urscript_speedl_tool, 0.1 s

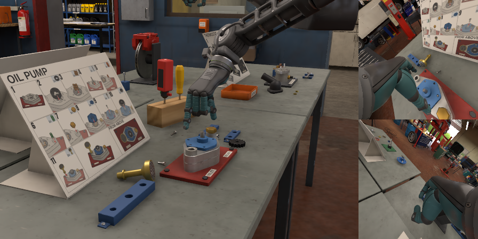R 71 30 1884, -1 100 1, -100 -1 4, 13, tips 17 27 107, 17 67 108, 6 43 74, -10 41 66. L 57 295 970, -1 100 -1, 66 1 76, 70, tips 15 12 123, 15 -104 124, 6 -43 74, -10 -40 66. Base. Camera 417, 0 29 96, 100 -1 0

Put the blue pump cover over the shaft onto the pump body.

speedl(in_tool([0.000, 0.000, 0.000, 0.00, 0.00, 0.00]), a=5) # right
rq_move(222) # right
set_thumb([0.000, 0.000, 0.000]) # right
set_index([0.000, 0.000, 0.000]) # right
set_middle([0.000, 0.000, 0.000]) # right
set_ring([0.000, 0.000, 0.000]) # right
speedl(in_tool([0.097, -0.090, 0.139, -0.05, -0.07, -0.22]), a=5) # left
rq_move(115) # left
set_thumb([0.000, -0.059, 0.000]) # left
set_index([0.000, 0.070, 0.000]) # left
set_middle([0.000, 0.000, 0.000]) # left
set_ring([0.000, 0.000, 0.000]) # left
set_base([0.000, 0.000, 0.00])
